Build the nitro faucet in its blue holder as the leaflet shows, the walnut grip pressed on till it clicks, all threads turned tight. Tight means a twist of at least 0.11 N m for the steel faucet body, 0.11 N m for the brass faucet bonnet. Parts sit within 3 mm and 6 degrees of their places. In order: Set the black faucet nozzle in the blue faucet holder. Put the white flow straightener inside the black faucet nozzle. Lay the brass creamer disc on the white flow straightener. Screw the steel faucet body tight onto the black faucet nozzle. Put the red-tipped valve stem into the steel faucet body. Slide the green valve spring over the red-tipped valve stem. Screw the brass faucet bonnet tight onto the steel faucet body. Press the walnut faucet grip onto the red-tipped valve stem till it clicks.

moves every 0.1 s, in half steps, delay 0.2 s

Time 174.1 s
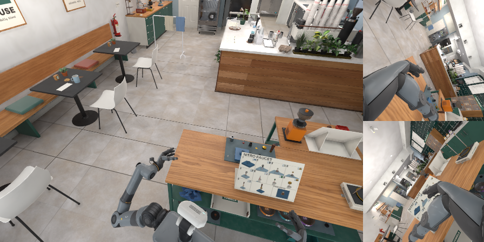C540 R630742341452499588587510548096t517487622i529606624m506607625r482607621e589818275 L487750452596493527522463410096t517513622i529394624m506393625r482393621e402803368

hold
R500496500 L500496500
R500488500e500488500 L500488500e500488500
R500476500e497476500 L500476500e501476498
R498466499e497464500 L500466500e500464497
R498458499e501458498 L500458500e499458502
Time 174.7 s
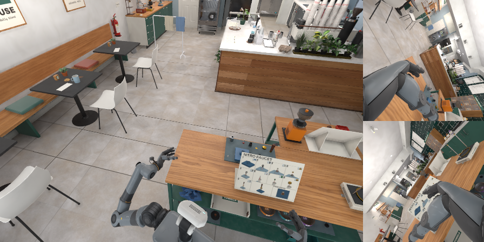C540 R630740341452499588587510548096t517487622i529606624m506607625r482607621e589817275 L487748452596493527522463410096t517513622i529394624m506393625r482393621e402802369

R500448500e508452499 L500448500e499454509
R502450501e507454500 L500450500e500454507
R500456500e502458501 L500456500e499458502
R500460500e500460500 L500460500e500460500
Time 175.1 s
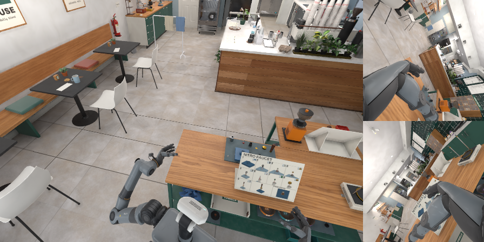C540 R630730341452499588587510548096t517487622i529606624m506607625r482607621e590808275 L487737452596493526522463410096t517513622i529394624m506393625r482393621e402793369

R500460500e500460500 L500460500e500460500
R500462500e497462500 L500462500e500462497
R500462500e497462500 L500460500e501460498
R500460500e498460499 L500460500e501460498
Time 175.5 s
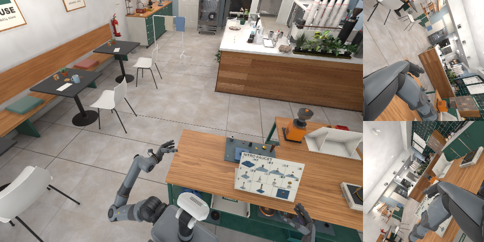C540 R630721341452499588587510548096t517487622i529606624m506607625r482607621e591798275 L487728452596493527522463410096t517513622i529394624m506393625r482393621e401783370

R500458500e500458500 L498460499e501460498
R500458500e502458501 L498458499e500458500
R500460500e500460500 L500458500e500458500
R500460500e498460499 L500460500e500460500
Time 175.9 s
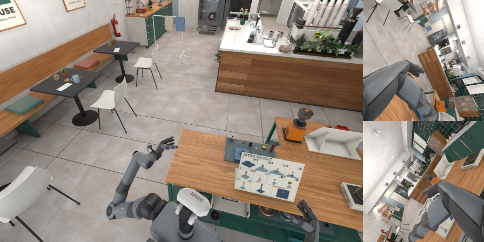C540 R630712341452499588587510548096t517487622i529606624m506607625r482607621e590789275 L487719452596493527522463410096t517513622i529394624m506393625r482393621e402775370

R500460500e500460500 L500460500e500460500
R500460500e500460500 L500460500e500460500
R500464500e497462500 L500464500e500462497
R500470500e492468501 L500472500e501466491
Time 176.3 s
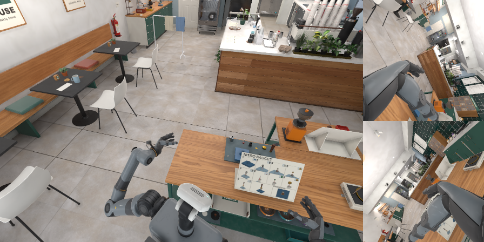C540 R630703341452499588587510548096t517487622i529606624m506607625r482607621e590780275 L487710452596493527522463410096t517513622i529394624m506393625r482393621e401765370

R500482500e490478500 L500482500e502476490
R498492499e494490501 L500492500
hold
hold
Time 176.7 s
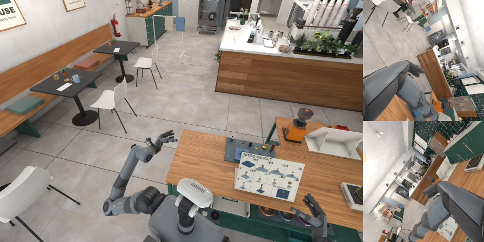C540 R630698341452499588587510548096t517487622i529606624m506607625r482607621e589773275 L487705452596493527522463410096t517513622i529394624m506393625r482393621e402758368

hold
hold
hold
R500500500 B500500503
B500500508
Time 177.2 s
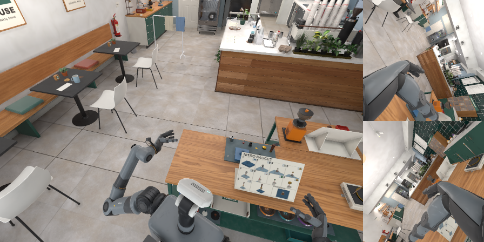C540 R630697341452499588587510548096t517487622i529606624m506607625r482607621e589773275 L487705452596493527522463410096t517513622i529394624m506393625r482393621e402758368

B500500515
B500500522
R499498502 L497500500 B500500527
B500500532
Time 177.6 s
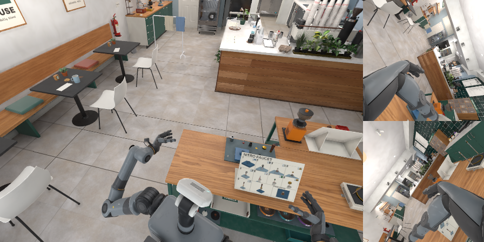C540 R629698345449499586586510551096t517487622i529606624m506607625r482607621e590773277 L483705452595493529525463410096t517513622i529394624m506393625r482393621e401758366

B500500536
B500500541
R499500502 B500500545
L498500499 B500500550
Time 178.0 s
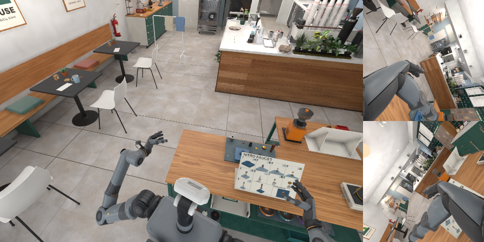C540 R625697359441499580580510559096t517487622i529606624m506607625r482607621e593773286 L469705450592493539534463413096t517513622i529394624m506393625r482393621e396758357

B500500555
B500500559
B500500563
B500500567
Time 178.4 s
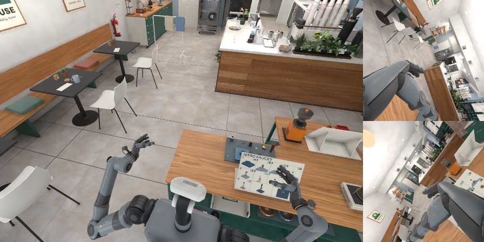C540 R616698379429499570570510571096t517487622i529606624m506607625r482607621e595773301 L447705444584493553547463420096t517513622i529394624m506393625r482393621e390758341

B500500571
B500500573
L498498499 B500500576
B500500578
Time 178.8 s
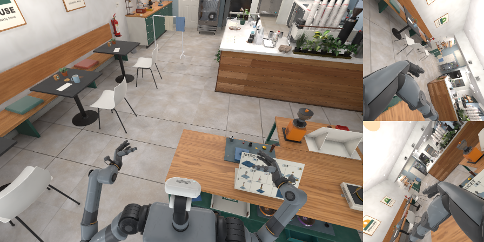C540 R599698403416499554553510584096t517487622i529606624m506607625r482607621e595773322 L420705431572493569563463432096t517513622i529394624m506393625r482393621e386758320

B500500581
R499500502 B500500582
B500500584
B500500585
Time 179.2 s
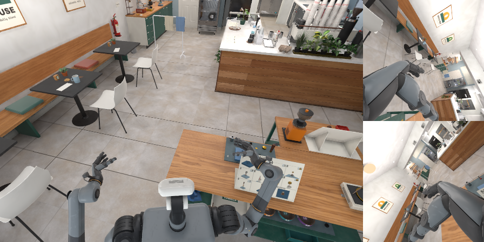C540 R574698425405499532532510594096t517487622i529606624m506607625r482607621e590773346 L394705410553493585577463449096t517513622i529394624m506393625r482393621e387758294

B500500586
B500500585
B500500585
B500500584
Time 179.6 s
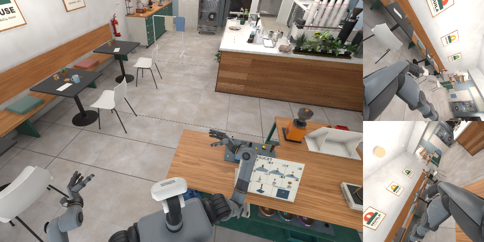C540 R541698442400499506506510599096t517487622i529606624m506607625r482607621e577773369 L372705381529493595588463470096t517513622i529394624m506393625r482393621e395758267

B500500584
B500500582
R501498498 B500500581
B500500578
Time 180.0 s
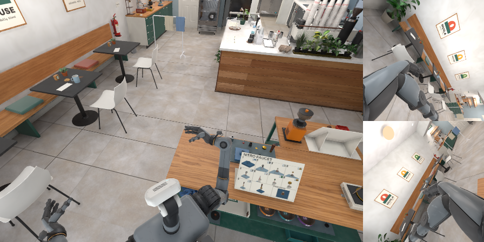C540 R507698450402499481481510598096t517487622i529606624m506607625r482607621e560773389 L358705347504493600593463494096t517513622i529394624m506393625r482393621e410758243

B500500576
L500500500 B500500573
B500500570
B500500566
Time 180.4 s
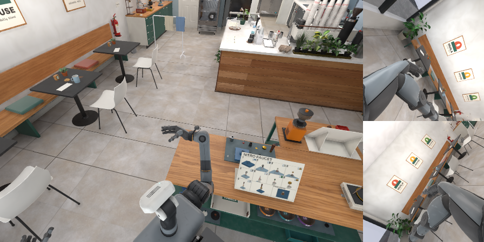C540 R474697449409499458458510590096t517487622i529606624m506607625r482607621e540773402 L353705314480493598592463516096t517513622i529394624m506393625r482393621e429758225

B500500562
B500500558
B500500554
R502500501 B500500550
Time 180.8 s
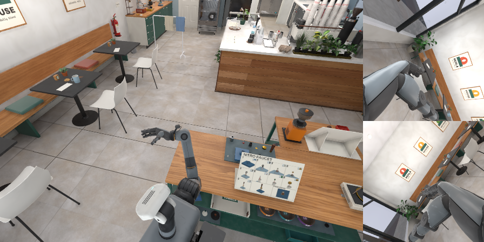C540 R446697442419499441441510580096t517487622i529606624m506607625r482607621e520773410 L356705286461493592587463534096t517513622i529394623m506393625r482393621e448758213

B500500545
L500500503 B500500540
B500500534
R502500501 B500500529
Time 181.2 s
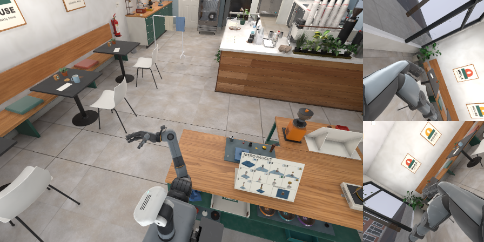C540 R428697433429499429430510570096t517487622i529606624m506607625r482607621e504773412 L361705265448493585581463546096t517513622i529394624m506393625r482393621e464758207

B500500524
B500500519
B500500513
R502500501 L499500502 B500500508
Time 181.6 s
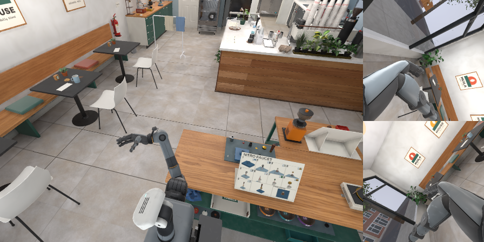C540 R417697427436499424424510564096t517487622i529606624m506607625r482607621e495773413 L365705254441493580576463553096t517513622i529394623m506393625r482393621e473758205

hold
hold
hold
B501500499
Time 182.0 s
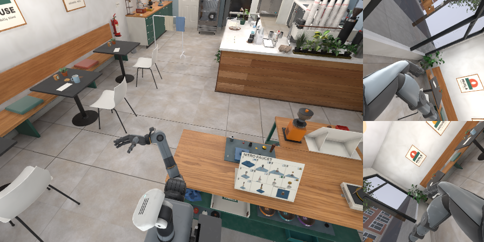C540 R415697426437499422423510562096t517487622i529606624m506607625r482607621e492773413 L366705252439493579575463555096t517513622i529394623m506393625r482393621e476758204

B508500494
B518500485
B530499475
R491504506 L488504506 B540499466
B549498461
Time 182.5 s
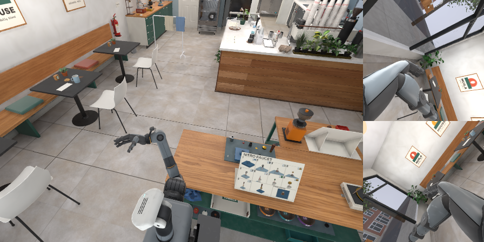C540 R415697428436499423424510564096t517487622i529606624m506607625r482607621e490773414 L363704254441493580576463553096t517513622i529394623m506393625r482393621e471758206

B555498456
B560497452
B564497450
B565497449
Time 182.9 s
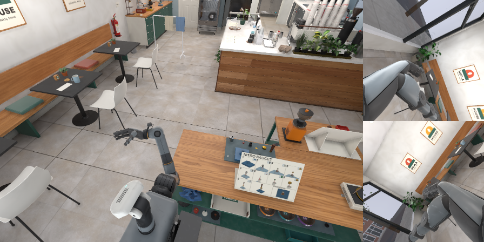C540 R409697443427499432432510572096t517487622i529606624m506607625r482607621e483773420 L336705277450493587582463544096t517513622i529394623m506393625r482393621e439758215

B564497450
B561497452
L504498501 B555497457
B548498463
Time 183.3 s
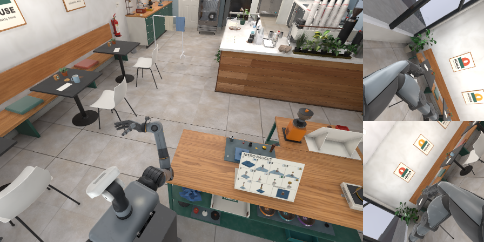C540 R403697464417499444444511582096t517487622i529606624m506607625r482607621e473773429 L305705312465493593588463531096t517513622i529394623m506393625r482393621e397758234

B540498470
B530499478
L503498495 B519499486
R503498495 L506496492 B508499495
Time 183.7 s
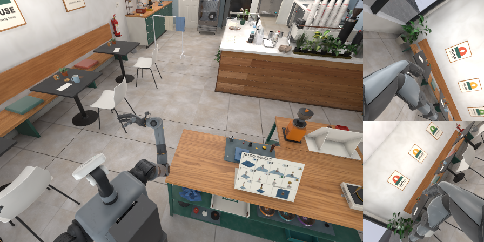C540 R402698481411499454455511588096t517487622i529606624m506607625r482607621e467773438 L286705342477493597591463520096t517513622i529394623m506393625r482393621e367758253

hold
hold
R502498497
hold
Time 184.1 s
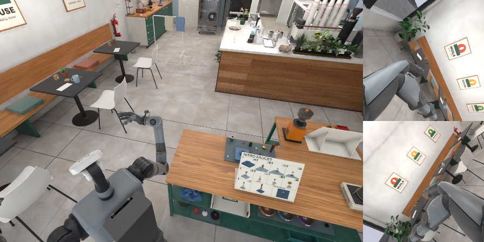C540 R401698485410499456457511589096t517487622i529606623m506607625r482607621e465773440 L282705348479493598591463517096t517513622i529394623m506393625r482393621e361758258

hold
hold
hold
L501500498
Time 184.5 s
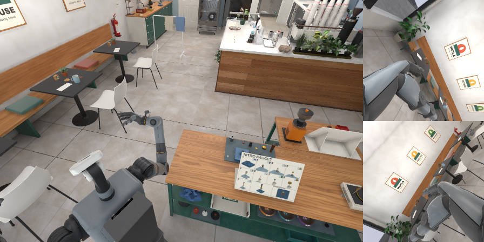C540 R401697485410499457457511590096t517487622i529606623m506607625r482607621e465773440 L282705348479493598591463517096t517513622i529394623m506393625r482393621e361758258

hold
B500500500
B503500498
B507500494
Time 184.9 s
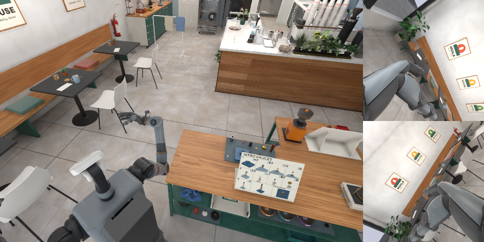C540 R401697484410499457457510590096t517487622i529606623m506607625r482607621e465773440 L283705348479493598591463517096t517513622i529394623m506393625r482393621e361758258

L499500502 B513500490
B519500486
B525500482
B530500479
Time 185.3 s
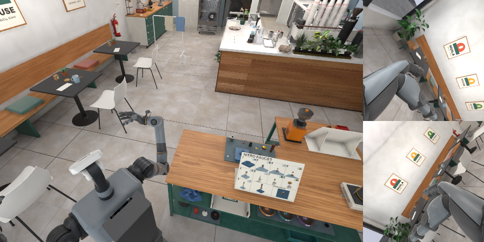C540 R403697486409499459459510591096t517487622i529606623m506607625r482607621e465773441 L281704353481493598592463515096t517513622i529394623m506393625r482393621e357758261

B536499475
B540499470
R500502503 B545499465
L499500504 B549499462
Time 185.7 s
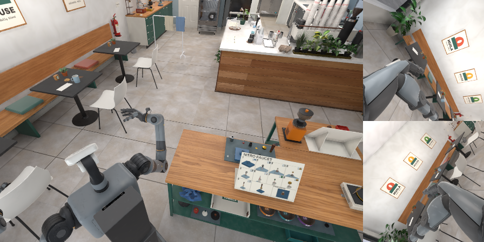C540 R403697496406499465466510593096t517487622i529606623m506607625r482607621e462773446 L272704372488493599593463509096t517513622i529394623m506393625r482393621e341758275

L499500504 B553498457
B557498453
B560497451
B563497449
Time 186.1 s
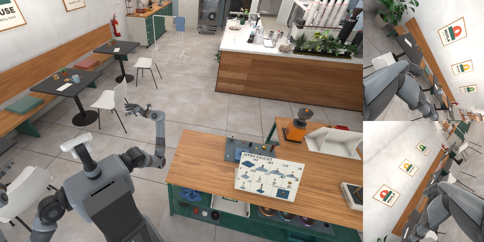C540 R405697512403499477477510597096t517487622i529606623m506607625r482607621e457773456 L260705405500493600593463498096t517513622i529394623m506393625r482393621e317758300

L500500503 B566497447
B568497446
B570496443
B571496441
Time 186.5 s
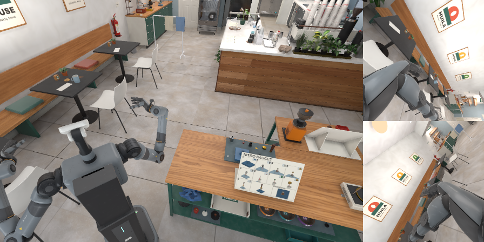C540 R411697533400499492492510599096t517487622i529606623m506607625r482607621e454773468 L251705449516493599591463483096t517513622i529394623m506393625r482393621e291758337

R503500502 B571496442
B572496443
B572496443
B571496443
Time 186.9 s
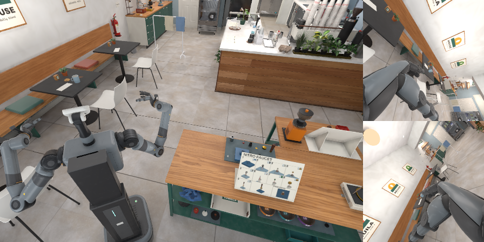C540 R422697554401499511510510599096t517487622i529606623m506607625r482607621e453773483 L249705501533493594587463467096t517513622i529394623m506393625r482393621e269758383

B570496444
B569496445
B567496447
B564496449
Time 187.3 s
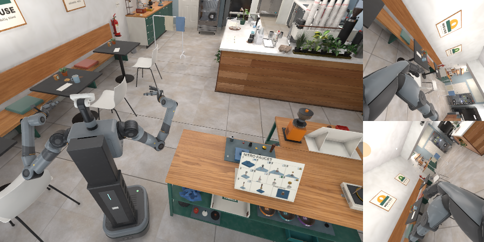C540 R437697574404499528528510595096t517487622i529606623m506607625r482607621e454773498 L257705553550493587579463452096t517513622i529394623m506393625r482393621e255758433

B561496452
B558497455
B555497459
B551498462
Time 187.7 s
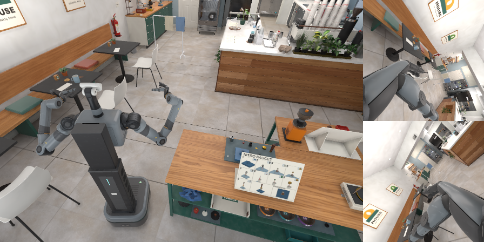C540 R455697590411499546545510589096t517487622i529606623m506607625r482607621e459773514 L275705603565493576569463438096t517513622i529394623m506393625r482393621e251758490

B547498465
B542498470
B537499473
B532499479
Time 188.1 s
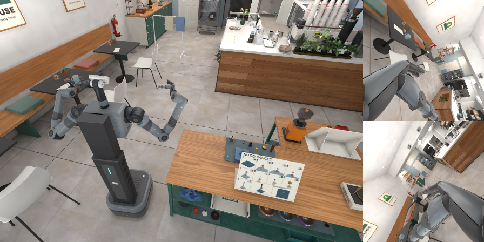C540 R468697599417499555555511583096t517487622i529606623m506607625r482607621e462773521 L290705631573493568562463430096t517513622i529394623m506393625r482393621e253758517

B526499482
R497498498 L496498495 B521499486
R497498498 L496498495 B516499491
B510500495
